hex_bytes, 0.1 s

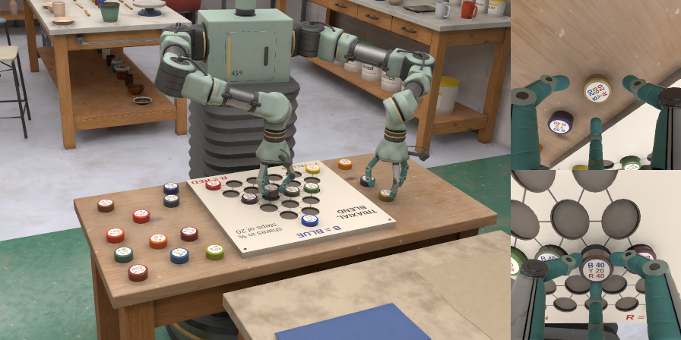R 75 805 1631, -1 100 0, -99 -1 11, 40, tips 0 -27 146, 25 14 145, -24 14 145. L 416 813 1680, 0 100 0, 11 0 -99, 78, tips 0 47 146, 41 -24 146, -41 -23 146. Base. Camera 853, 2 42 91, 100 -4 0

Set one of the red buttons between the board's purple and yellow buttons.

7FE80282E814804804D2C800800800800800800800800800800800800800800800723800800800800800800800800800800800800
